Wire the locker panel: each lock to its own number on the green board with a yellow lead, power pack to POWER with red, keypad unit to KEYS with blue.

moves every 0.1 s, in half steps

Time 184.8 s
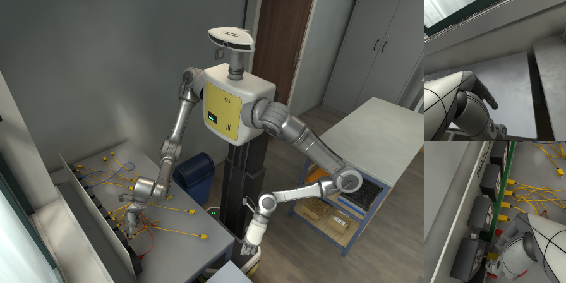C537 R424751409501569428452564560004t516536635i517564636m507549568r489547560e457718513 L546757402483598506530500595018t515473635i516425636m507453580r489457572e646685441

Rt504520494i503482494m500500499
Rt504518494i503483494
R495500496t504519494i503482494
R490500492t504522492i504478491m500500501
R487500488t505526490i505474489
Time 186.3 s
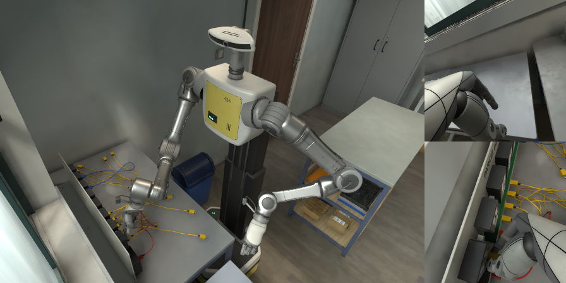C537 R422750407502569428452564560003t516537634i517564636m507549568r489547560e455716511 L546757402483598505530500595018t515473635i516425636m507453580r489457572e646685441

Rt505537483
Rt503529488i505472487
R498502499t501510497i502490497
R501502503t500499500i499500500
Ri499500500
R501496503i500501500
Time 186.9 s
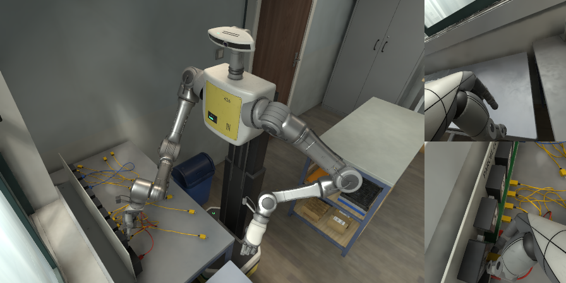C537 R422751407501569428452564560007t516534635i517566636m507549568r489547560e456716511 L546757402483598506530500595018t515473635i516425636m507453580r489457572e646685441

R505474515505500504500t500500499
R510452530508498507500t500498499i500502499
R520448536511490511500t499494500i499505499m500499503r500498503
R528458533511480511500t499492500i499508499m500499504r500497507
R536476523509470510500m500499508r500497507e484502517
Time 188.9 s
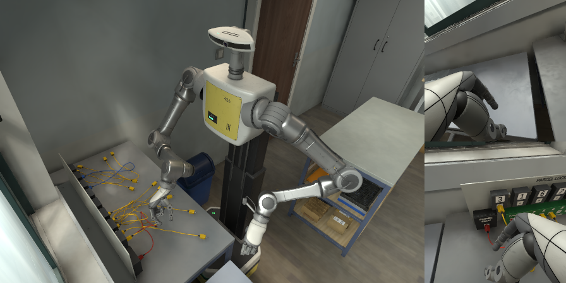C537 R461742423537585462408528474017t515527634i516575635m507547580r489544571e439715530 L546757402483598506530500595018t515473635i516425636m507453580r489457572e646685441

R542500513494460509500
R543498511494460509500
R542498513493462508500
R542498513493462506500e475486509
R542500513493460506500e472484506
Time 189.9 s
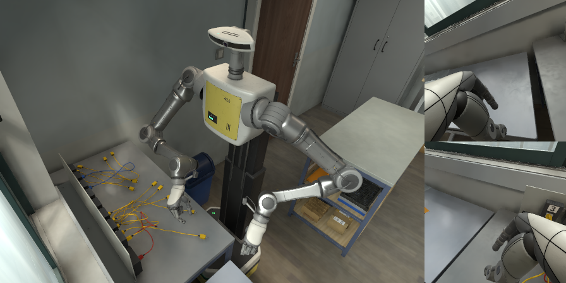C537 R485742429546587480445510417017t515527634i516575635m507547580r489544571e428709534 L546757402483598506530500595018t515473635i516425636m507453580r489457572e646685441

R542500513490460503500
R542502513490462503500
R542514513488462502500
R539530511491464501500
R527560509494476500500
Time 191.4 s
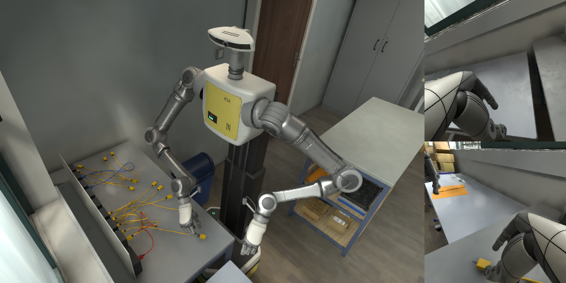C537 R497773432549586490480501402017t515527634i516575635m507547580r489544571e433713537 L546757402483598506530500595018t515473635i516425636m507453580r489457572e646685441

R515518500t500503499i500496499
R527536496497500501500t501515496i502485496m500500498r500500498
R527542498t500499500i499500500m500500501r500500501
R519538501t500509498i501492498m500500499r500500499
R510522502500500500500t499493502i499507502m500500501r500500501
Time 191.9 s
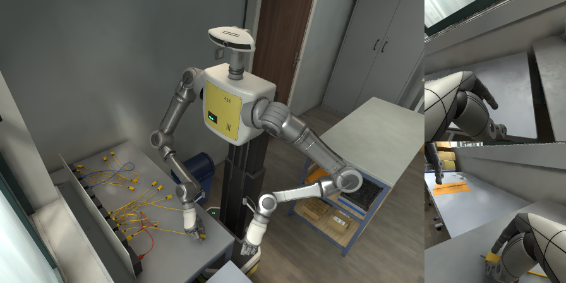C537 R502781431549587490480500402007t516534633i517567634m507547580r489544571e441718537 L547757402483598506530500595018t515473635i516425636m507453580r489457572e646685441

Rr500500501
Rt499493502i499506502
R499500504
Rt500499501i500499500
Rt500503501i500494500
Rt500504501i500493500
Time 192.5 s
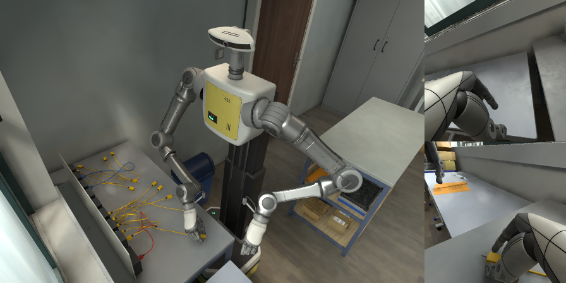C537 R502782431549586490480500402011t515532634i516571636m507547580r489544571e442718537 L546757402483598505530500595018t515473635i516425636m507453580r489457572e646685441

Rt501504500i501494500
Rt501506500i501493500
Rt501507500i501493500
Rt501508497i501492497
Rt502521492i503481492m500500497r500500497
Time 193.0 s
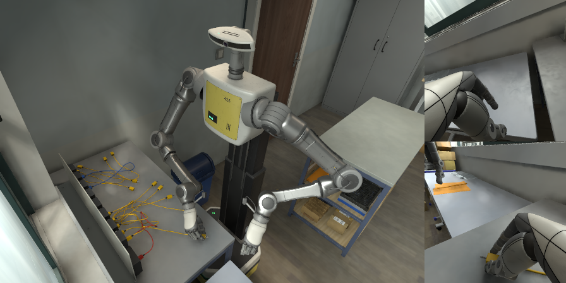C537 R502782431549586490480500402006t516534635i517564637m507547580r489544571e441718536 L546757402483598506530500595018t515473635i516425636m507453580r489457572e646685441

Rt504533485i505471485
Rt504536484i506469484m500500496r500500497
Rt504535485m500500497r500500497
Rt504534485m500500497r500500497
Rt504534485m500500497r500500497
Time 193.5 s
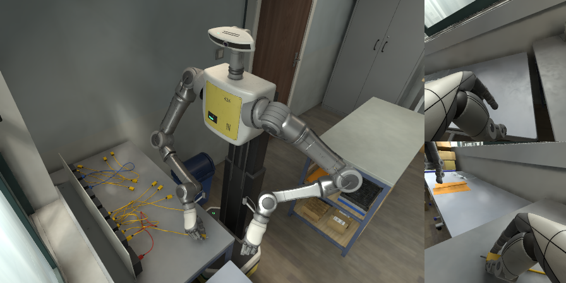C537 R502782431549587490480500402003t516535634i517563635m507547575r489544566e442718537 L546757402483598505530500595018t515473635i516425636m507453580r489457572e646685441

Rt504534485m500500497r500501497
R499498502t504534485m500500497r500501497
R499482502t504534485m500500497r500501497
R499462502t503531487i505471486m500500497r500501497e477488493
R499438502500502500500t503523492i504479491m500500497
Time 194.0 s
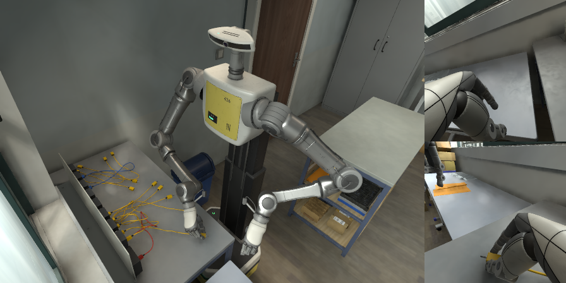C537 R502779431549587490480500402004t516535634i518563635m507548570r489545561e440717536 L546757402483598506530500595018t515473635i516425636m507453580r489457572e646685441

R501422503502506501500t502518494i502484494m500501497r500501498
R501412503504516500500t502518494r500501499
R501410503508526497500t502522493i501480492e503500497
R502412505510534496500t503525491i504476490e516506493
R500418504512538496500t503528489i505473488e526512489
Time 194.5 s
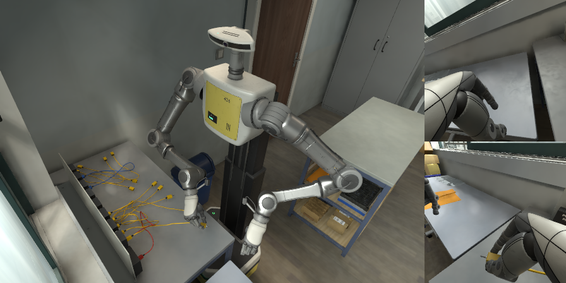C537 R502757431548586486463505407004t516536634i517564636m507549567r489546560e438716536 L546757402483598506530500595018t515473635i516425636m507453580r489457572e646685441

R495428502512538496500t504531487i505470486e531516487
R490438503510538496500t504534485i505468483e534514486
R479450504510538496500t504534485
R468464504509538493500t504533485
R457478504509538493500t504534485
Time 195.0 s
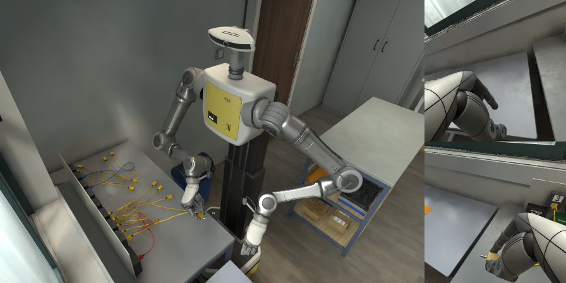C537 R498743431546586478437515424004t516536634i518563635m507549567r489546560e446720534 L546757402483598506530500595018t515473635i516425636m507453580r489457572e646685441

R451486504509538493500t504534485
R447492504509538493500t504534485
R444498506507538492500t504534485e514508503
R442500505506538491500t504534485e511506504
R440502504506538491500t505534485e516506504
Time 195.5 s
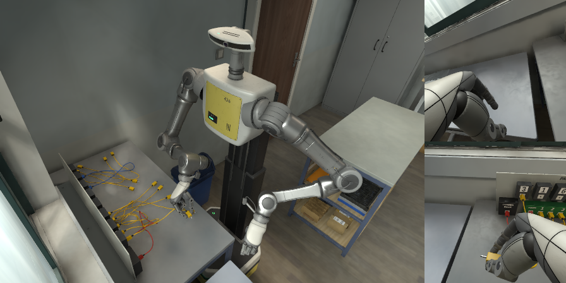C537 R483740431544584468416526453004t516536634i518563635m507549567r489546560e450722536 L546757402483598506530500595018t515473635i516425636m507453580r489457572e646685441

R442500505506538490500t505534485e518506503
R444500506506538490500t505534485e518506499
R442500505504538491500t505534485e505502498
R442500505504538491500t505534485e484494496
R441500507502538490500t504531487i505471486e484494496
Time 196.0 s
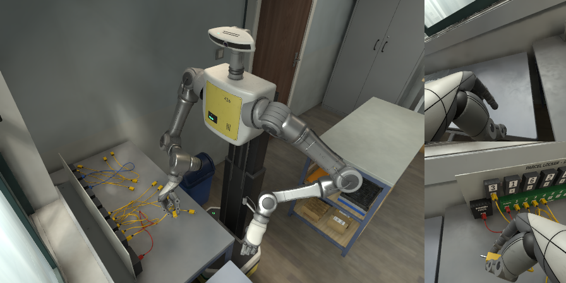C537 R468741432539582457408537485004t516536634i518563635m507549567r489546560e451723537 L547757402483598506530500595018t515473635i516425636m507453580r489457572e646685441

R442500505502538490500t503523492i503478491e497498497
R444500506500538489500t503518494i503483494r500501500e486494497
R444498506500538489500t503518494i503483494e483492495
R441498507500538489500t502516495i502484494e493498495
R442498505498536488500t502518494i502482493e509502495
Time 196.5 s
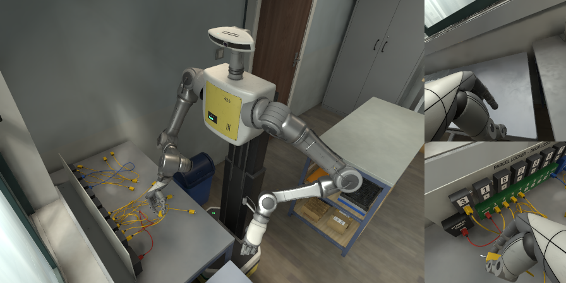C537 R454741432532578447412545514004t516536634i517564636m507549567r489547560e449722536 L546757402483598506530500595018t515473635i516425636m507453580r489457572e646685441

R444500506497538490500t503521493i504479492e503500497
R446500506497538490500t503525491i504476490e484492496
R444500506496538490500t504528489i505473488e484494496
R443498503495538491500t504530487i501470485e499498493
R445500504495538491500t505533485i501467482e510502491
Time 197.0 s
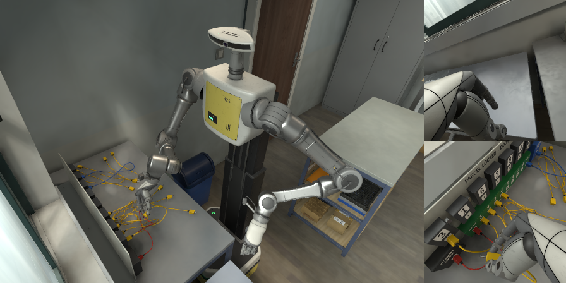C537 R436741432518574435429555543004t516536634i518564636m507549567r489547560e448721535 L546757402483598506530500595018t515473635i516425636m507453580r489457572e646685441

R447498504493536491500t505533485i505467483e513502490
R444502506493536491500t505533485e511504489
R444506501492536493500t505533485e509502488
R444530488493528495500t505533485e503498486
R449550477496516499500t505533485i505467483e496494483
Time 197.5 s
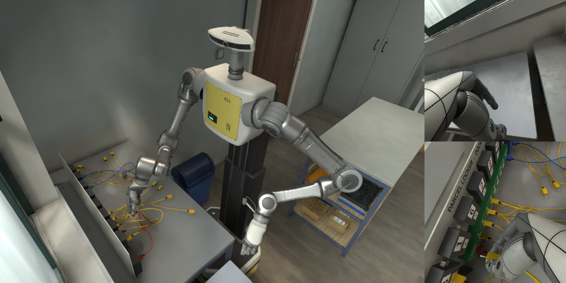C537 R421743431502568427449563558003t516536634i518564636m507549567r489547560e450722533 L546757402483598505530500595018t515473635i516425636m507453580r489457572e646685441

R457546474t505533485e490492481
R467530476500502500500t505533485e488490480
R482512486t505533485
Rt506533485
Rt505530488i505470486
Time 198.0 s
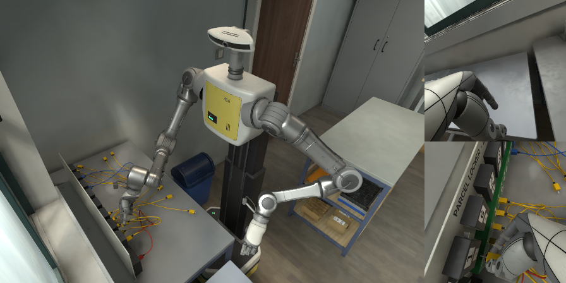C537 R414751425500568427451564560003t516536634i518564636m507549567r489547560e448720529 L546757402483598506530500595018t515473635i516425636m507453580r489457572e646685441

Rt504522492i503478491
Rt503515495i502484494
hold
R496498499
R491498494498500499500
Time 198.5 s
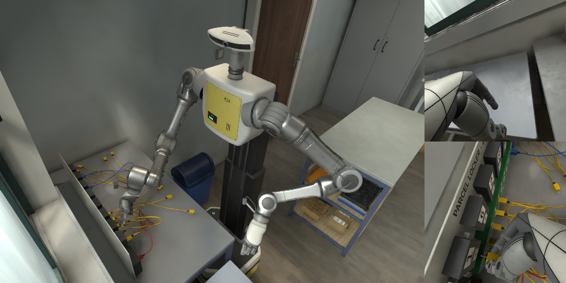C537 R414751425500568427451564560004t516536634i517564636m507549567r489547560e448720529 L546757402483598506530500595018t515473635i516425636m507453580r489457572e646685441

R488498491
R491498494
R494498498
R496498499
R496498499
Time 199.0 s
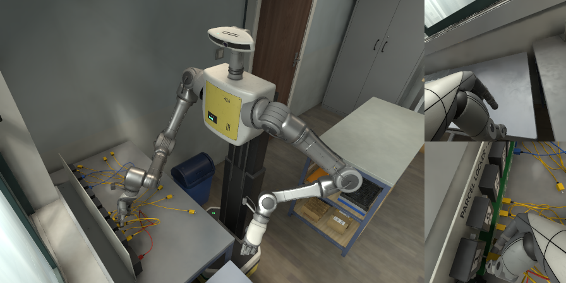C537 R411751423500568427451564559004t516536634i517564636m507549567r489547560e447719527 L546757402483598506530500595018t515473635i516425636m507453580r489457572e646685441

hold
Rt503518494i503482493
Rt504521493i504479492m500500501
Rt504524491i505476490
R498498499t505531487i506469485r500499501
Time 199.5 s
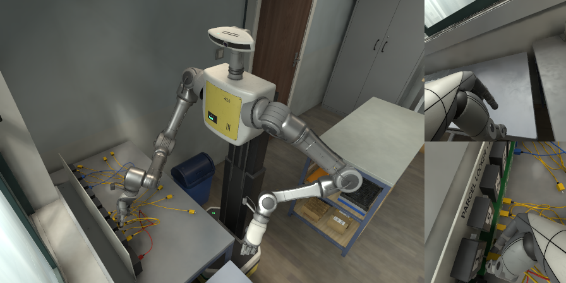C537 R411751423500568427451564559004t516536634i518564636m507549567r489547560e447719527 L546757402483598506530500595018t515473635i516425636m507453580r489457572e646685441

R493498495t505534485i506466482
R489500489t505535484i506465481
R487500488t505535484
R487500488t505536484
R484500485t505535484
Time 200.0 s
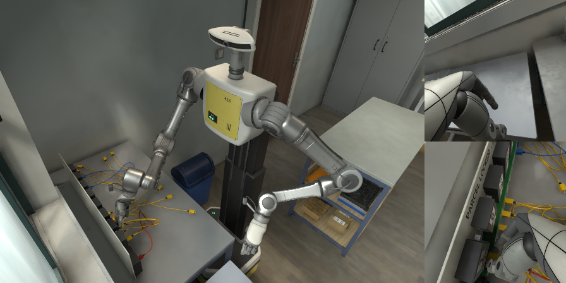C537 R410751422500568427451564559003t516536634i517564635m507549568r489546561e446718525 L547757402483598505530500595018t515473635i516425636m507453580r489457572e646685441

R484500485t505535484
R489500489t505536484i507465482
R492500493t504536484
R497500497t504536484
R498500499t504536484
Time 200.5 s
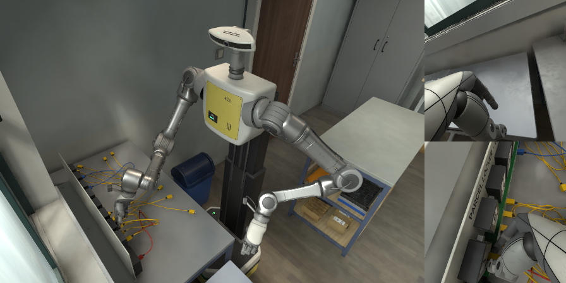C537 R409751421500568427451564559003t516536634i517564635m507549568r489546561e446717524 L547757402483598505530500595018t515473635i516425636m507453580r489457572e646685441

Rt504536484
Rt504536484
Rt504536484
Rt504536484
R498500499t502519494i503481493
R500500500t500499500i500499500
R502500501i500501500e495498502
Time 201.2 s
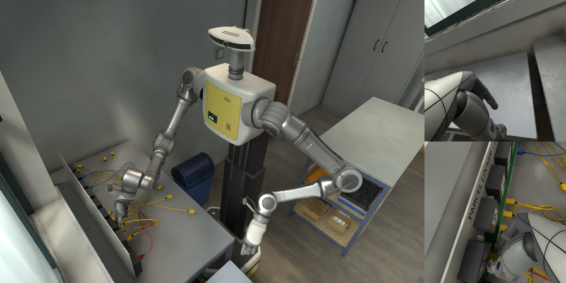C537 R409751421500568427451564559005t516535634i517564636m507549568r489546561e446718524 L546757402483598505530500595018t515473635i516425636m507453580r489457572e646685441

hold
R503486510502500501500t500500499i500500499
R506464524507500505500i500500499
R506450539510494508500t499496500i499503500
R503454551511486511500t499493501i500507500m500501504r500498505
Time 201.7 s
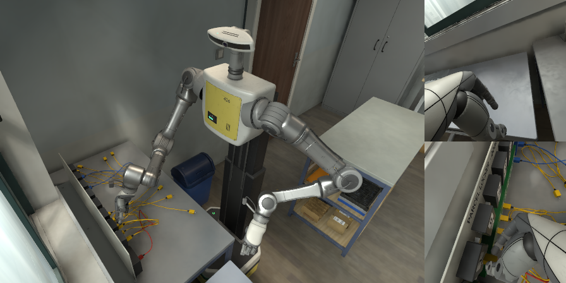C537 R410745425499571429449560561008t516533634i517567635m507549568r489546561e445718526 L546757402483598506530500595018t515473635i516425636m507453580r489457572e646685441

R497472557509476510500t499493500i500508500m500499507r500499506e468498548
R490494556508468507500m500497506r500499506e465496561
R486508557508464507500t500499500i500502500m499499506r500499505e465494570
R486512557507462509500m499500505r500499504e467492573
R488512556505462509500m500500502r500499503e468490575
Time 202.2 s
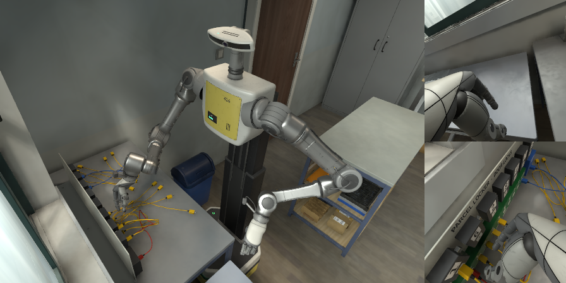C537 R409743438510576435431552550018t515527634i517575635m507547577r489544569e437717542 L546757402483598506530500595018t515473635i516425636m507453580r489457572e646685441

R488512556503462508500m500500502e470486576
R488512556503464510500m500500502e471482577
R488512556503464510500
R488510556503462510500
R488510556501462509500
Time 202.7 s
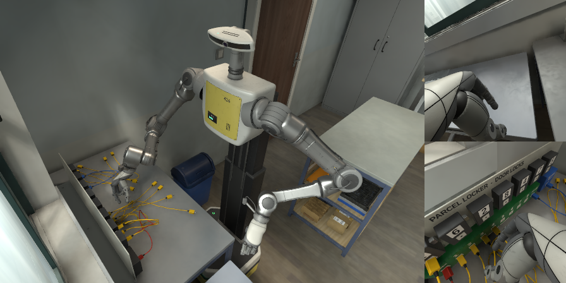C537 R406747453525580445412543522017t515527634i517575635m507547580r489543571e429712562 L546757402483598506530500595018t515473635i516425636m507453580r489457572e646685441

R487512555501462509500
R489512554501464509500
R489512554498464510500
R489512554498464510500e481458570
R489512554498462510500
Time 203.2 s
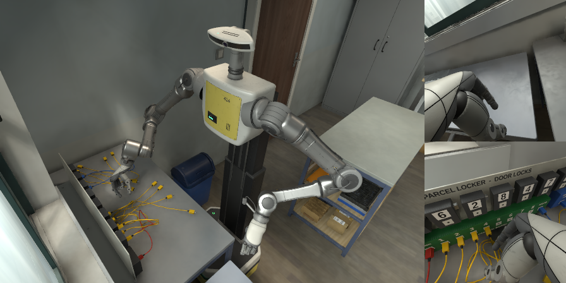C537 R403750466533582454406535494017t515527634i517575635m507547580r489543571e425703581 L546757402483598506530500595018t515473635i516425636m507453580r489457572e646685441

R489512554496462509500
R489510554496464509500
R491510555496464509500
R491510555494464509500
R491512555494462509500
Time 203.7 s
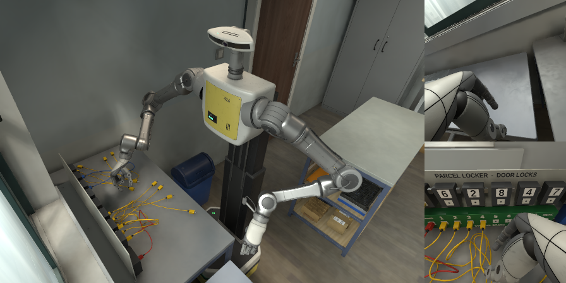C537 R401754482540585465412525459017t515527634i517575635m507547580r489543571e421690596 L546757402483598505530500595018t515473635i516425636m507453580r489457572e646685441

R489512554494462509500
R490512552493464506500
R492512553493464506500
R492510553493462508500
R492510553491462505500
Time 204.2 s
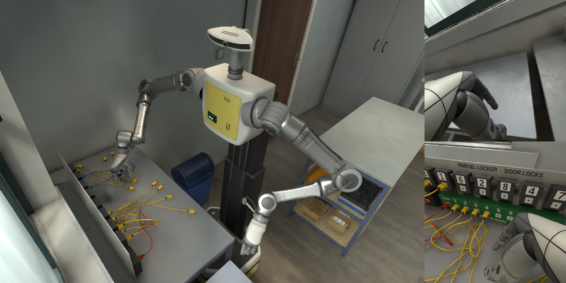C537 R398758496544586475430516430017t515527634i517575635m507547580r489543571e415674604 L546757402483598505530500595018t515473635i516425636m507453580r489457572e646685441

R492512553491462505500e446404485
R492510546494468504500e445412470
R492506536497478503500e456426470
R497504525497484501500e461440463
R496504522497486501500e467452463
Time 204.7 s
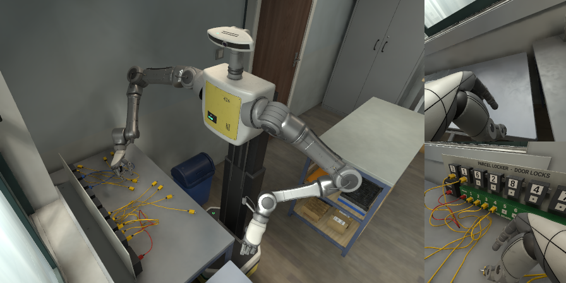C537 R396761507547586481449509415017t515527634i517575635m507547580r489543571e403654598 L546757402484598505530500595018t515473635i516425636m507453580r489457572e646685441

R497502518497486503500e490486487
R500502522497480503500e518526520
R500508539495472502500e536554538
R496514548493464501500e542564536
R493526551491464501500e532564517
